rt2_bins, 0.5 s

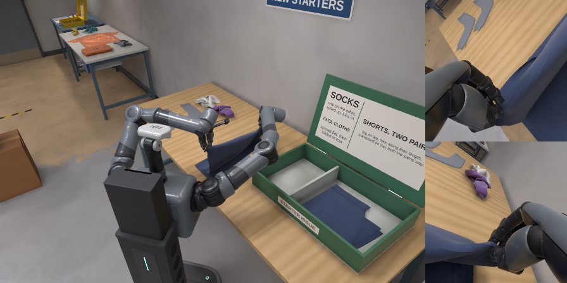R 770 -321 129, 22 14 -97, 83 49 26, 0, tips 15 43 121, 25 59 125, 6 59 125, -13 53 121. L 407 -103 205, -14 -11 -98, -77 -62 17, 0, tips 17 -46 120, 25 -59 124, 6 -58 124, -13 -52 121. Base. Camera -759 -523 1076, 78 27 -56, 29 -96 -6

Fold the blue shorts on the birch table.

0 143 135 128 128 127 130 255 128 128 128 128 128 128 128 128 128 128 128 128 141 132 128 128 127 131 255 128 128 128 128 128 128 128 128 128 128 128 128 115 128 126
